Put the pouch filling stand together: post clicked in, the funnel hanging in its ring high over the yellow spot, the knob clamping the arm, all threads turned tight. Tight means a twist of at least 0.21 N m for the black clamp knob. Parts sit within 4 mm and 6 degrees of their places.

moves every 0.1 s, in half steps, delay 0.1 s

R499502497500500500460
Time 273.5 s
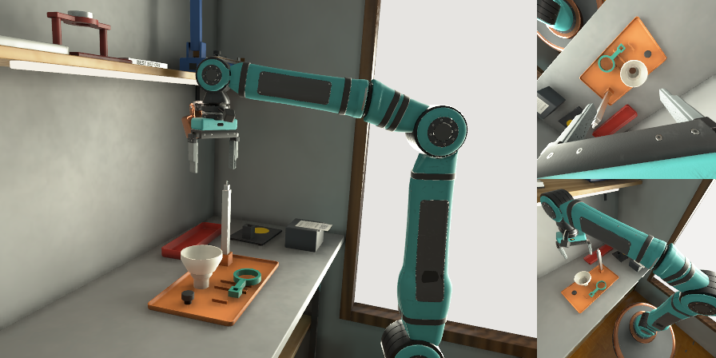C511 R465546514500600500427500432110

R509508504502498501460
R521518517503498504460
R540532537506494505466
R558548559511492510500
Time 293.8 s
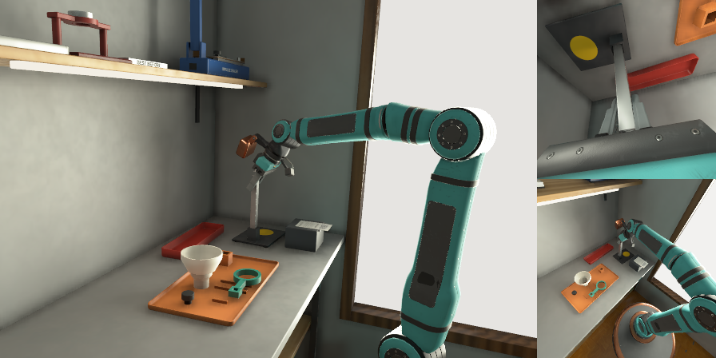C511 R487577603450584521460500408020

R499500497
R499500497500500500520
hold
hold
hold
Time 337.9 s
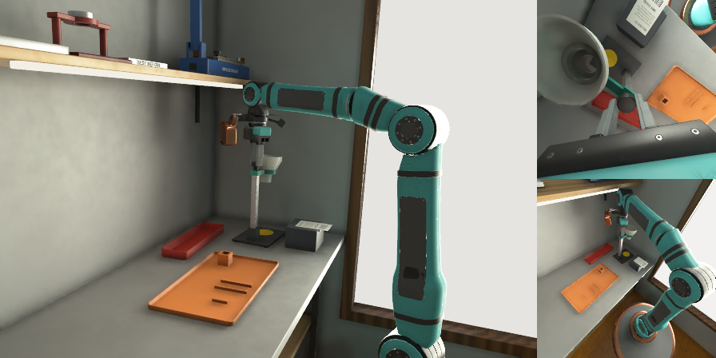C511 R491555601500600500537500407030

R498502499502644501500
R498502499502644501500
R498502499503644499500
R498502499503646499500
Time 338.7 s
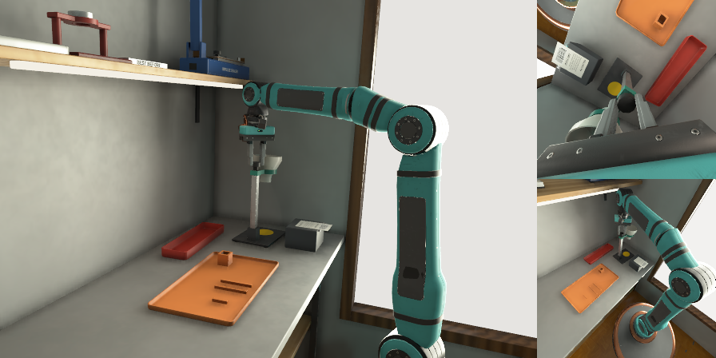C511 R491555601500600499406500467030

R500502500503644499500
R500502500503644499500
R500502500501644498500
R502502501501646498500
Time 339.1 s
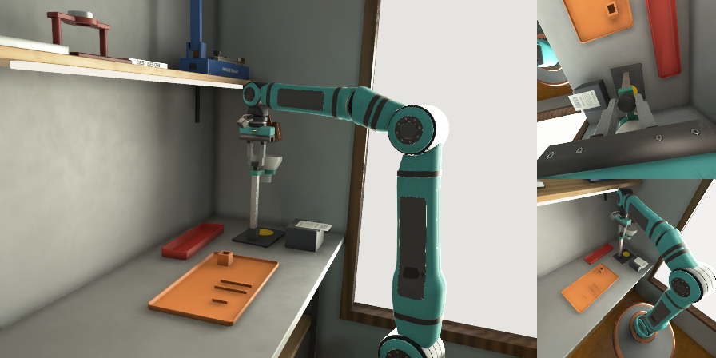C511 R490555601500600499411500545030

R502502501501646498500
R503502499501644498500
R503502499501644498500
R503502499499644497500
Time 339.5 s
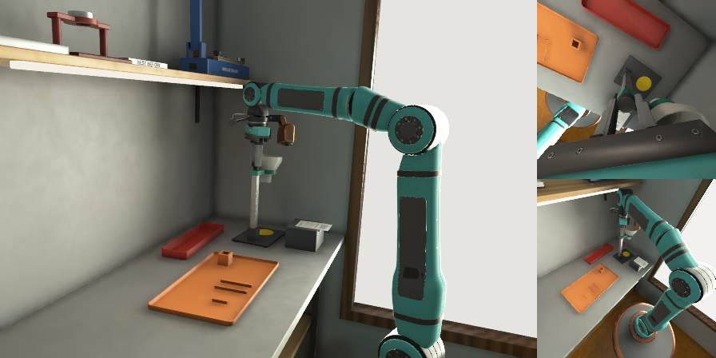C511 R490555601499600500471500596030

R503502499499638497500
R503502499499600497500
R503502499498556499510
R501502498500520500509
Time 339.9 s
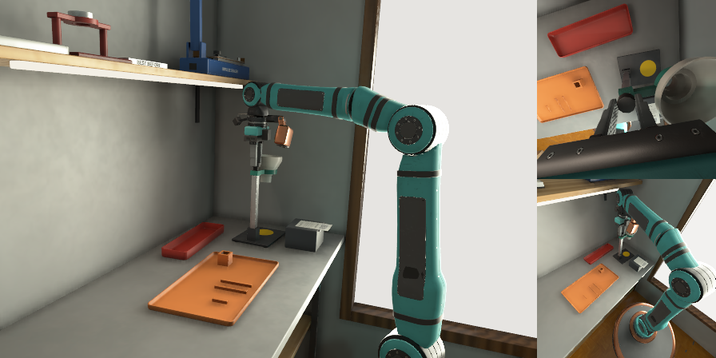C511 R490555601500600500540500592030

hold
R500502496
hold
hold
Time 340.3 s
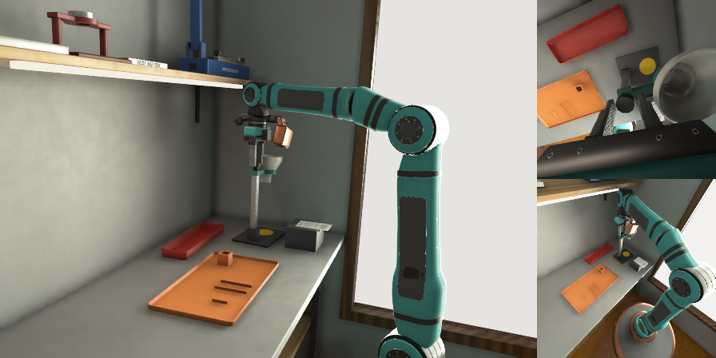C511 R491556601500600500544501590039

hold
R499500497500456500500
R499500497500412500500
R499500497500374500500
R500502496500360500500
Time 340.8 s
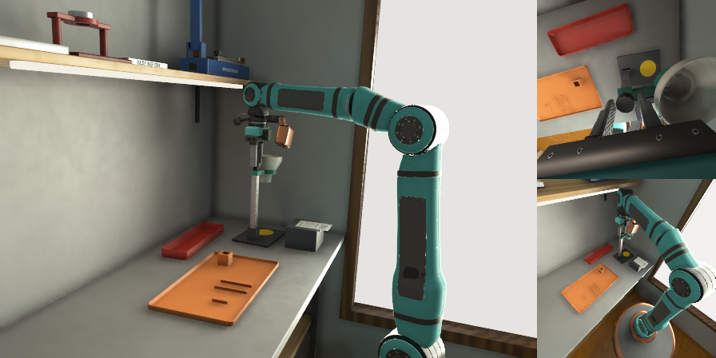C511 R491556601500600499527501596039

R500502496501356498500
R500502496501356498500
R499502497500356500500
R501500498500356500500
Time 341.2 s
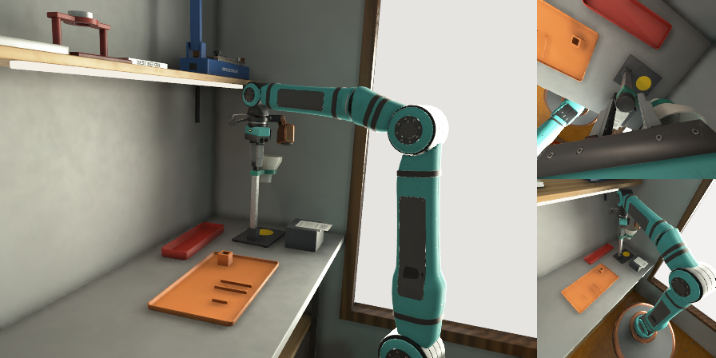C511 R490556601500600499451501587039

R501500498500356500500
R502500496500356500500
R500502496500356500500
R500502496500356500500
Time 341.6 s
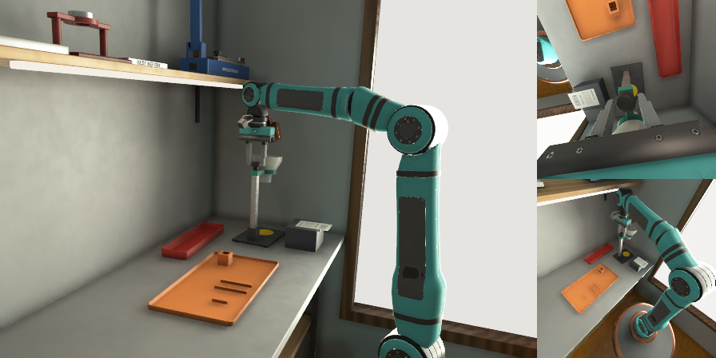C511 R491556601501600500403501525039

R499502497499356502500
R501500498499356502500
R501500498499356502500
R501500498500356500500
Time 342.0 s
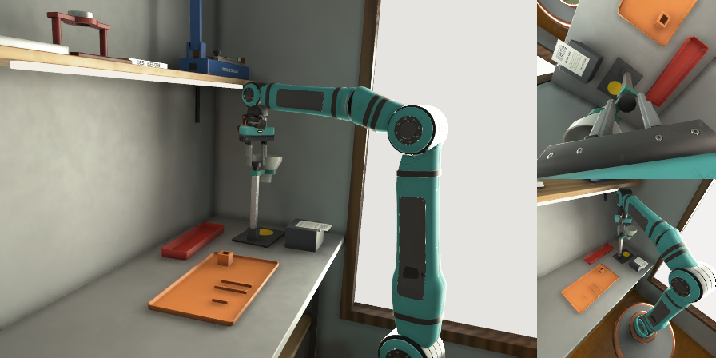C511 R490556601501600500415501447039

R500502496500356500500
R499502497500356500500
R499502497499356502500
R499500497499356502500
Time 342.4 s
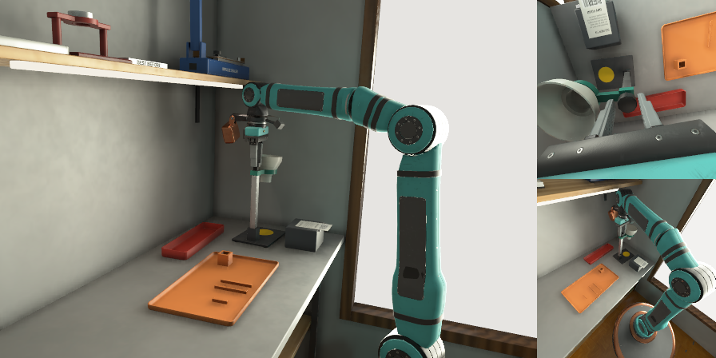C511 R491556601501600500480501402039

R499500497499356502500
R500500496500354500500
R500502496500354500500
R500502496500356500500
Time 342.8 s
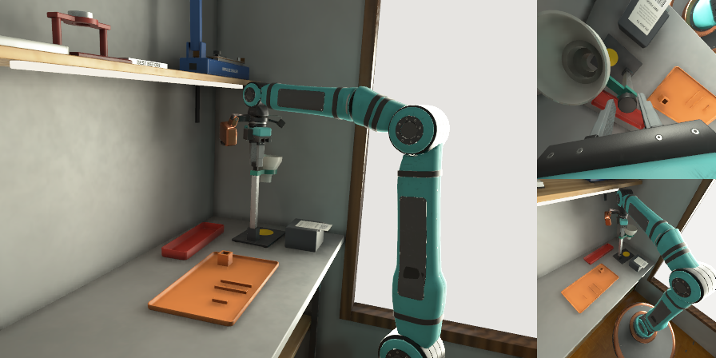C511 R490556601499600500557501418039

R499502497500356500500
R499500497500356500500
R499500497501356498500
R499500497501364498500
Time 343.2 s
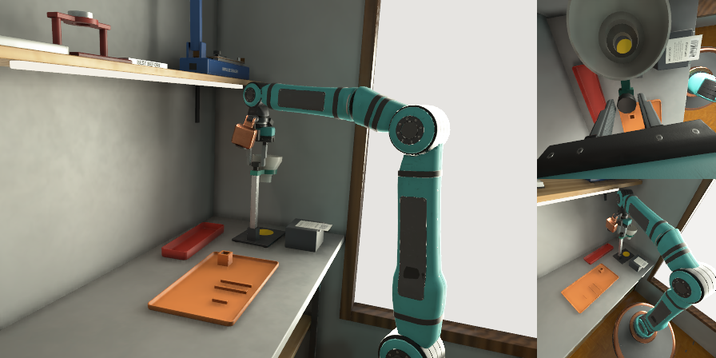C511 R490556601499600500599501485039

R501502498501400498500
hold
hold
R500500496500496500461
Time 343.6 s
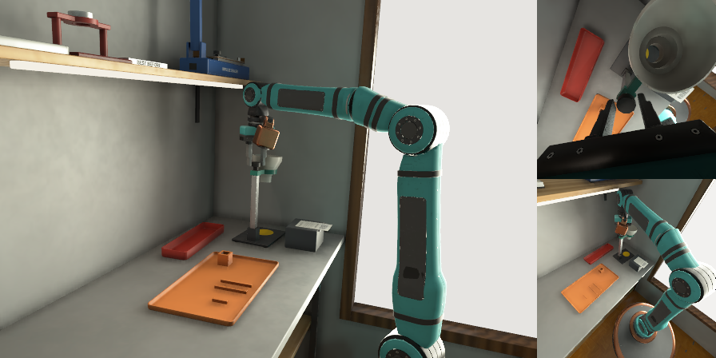C511 R491556601499600500589501545039

hold
hold
R502500496500500500500
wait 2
R501500498500544500500
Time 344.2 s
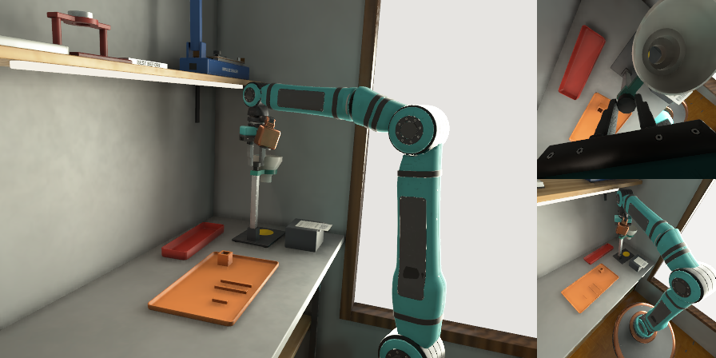C511 R490556601499600500588500547030

R501500498500590500500
R501500498500628500500
R499500497500640500500
R499500497500644500500
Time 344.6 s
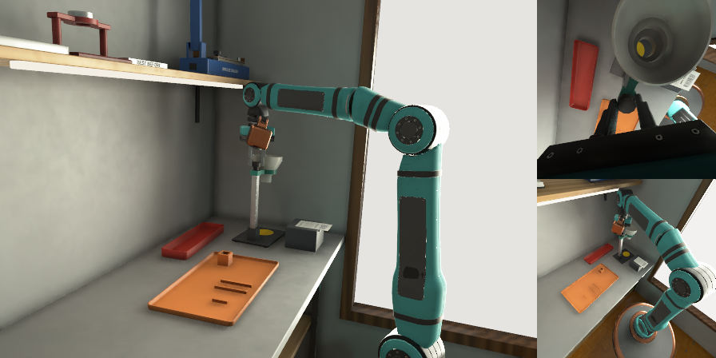C511 R490556601500600500599500512030

R499500497500646500500
R499500497502644501500
R499500497502644501500
R499500497502644501500
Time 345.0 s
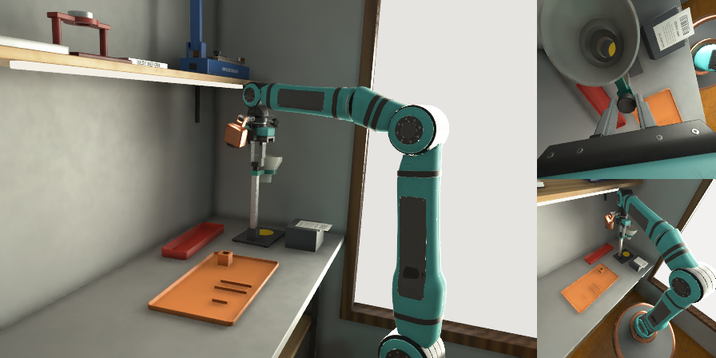C511 R491556601500600500577500437030

R499500497502644501500
R499500497502644501500
R498500499502644501500
R498500499502644501500
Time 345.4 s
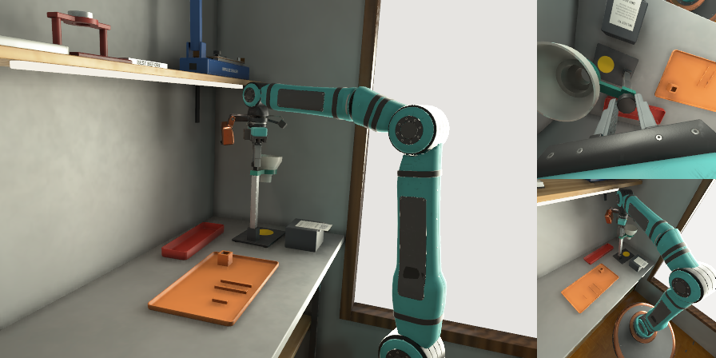C511 R491556601500600500508500400030

R498502499503644499500
R500502500503644499500
R500500500503646499500
R500502500503646499500
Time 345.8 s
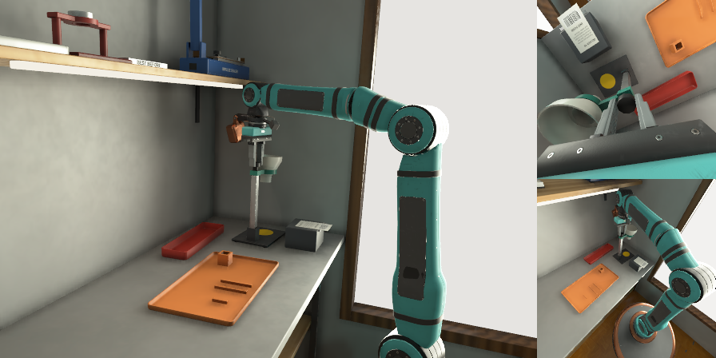C511 R490556601500600499434500425030

R500502500503644499500
R502502501503644499500
R502502501501644498500
R502502501501644498500
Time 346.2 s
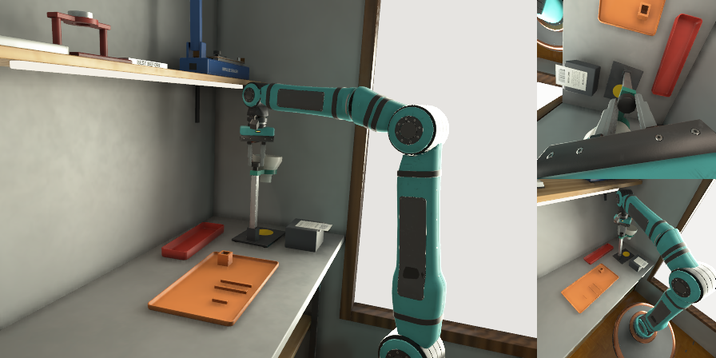C511 R490556601500600499400500496030

R502502501502644496500
R503502499502644496500
R503502499502644496500
R503502499501644498500
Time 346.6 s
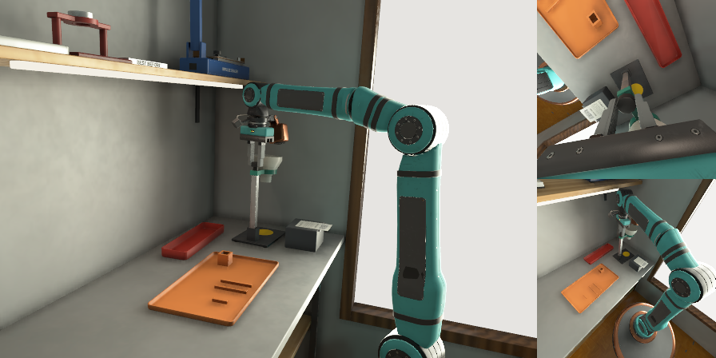C511 R490556601499600499428500570030

R504502500499644497500
R504502500499644497500
R504502500499638497500
R503502499499600497500
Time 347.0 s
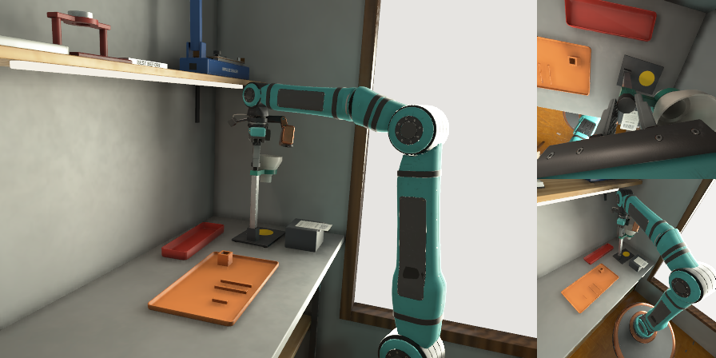C511 R490556601499600500501500600030

R503502499499556497510
R503502499500522500509
R501502498500506500500
R500500496
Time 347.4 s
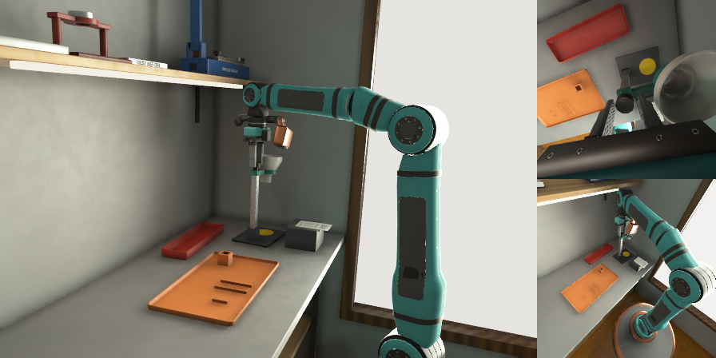C511 R491556601500600500543501590039

hold
hold
hold
R499502497500454500500
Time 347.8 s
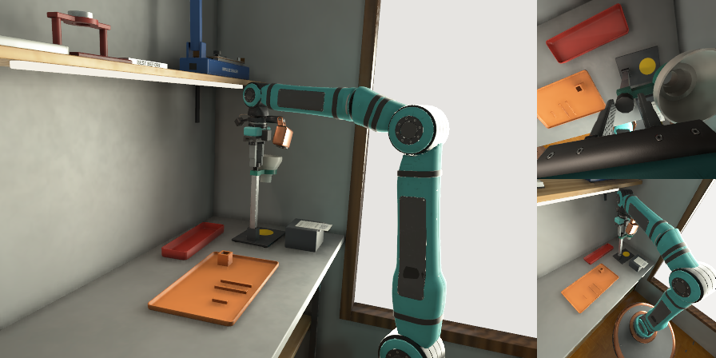C511 R491556601500600500544501590039

R499502497500410500500
R499502497500372500500
R500502496500360500500
R500500496500356500500
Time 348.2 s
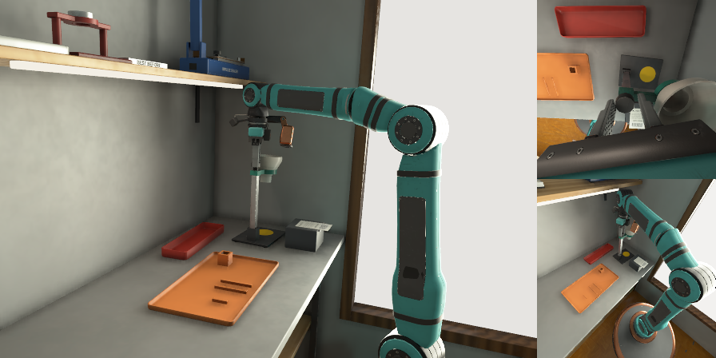C511 R490556601500600499498501600039

R502500496500356500500
R501500498500356500500
R501502498500356500500
R499502497502356501500
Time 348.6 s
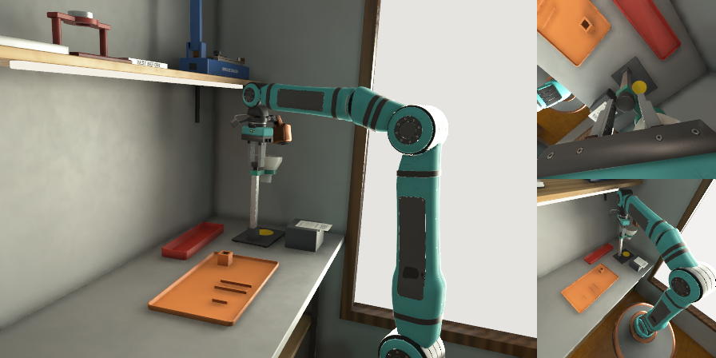C511 R491556601500600499427501568039

R500502496502356501500
R500500496502356501500
R500500496500356500500
R499500497500356500500
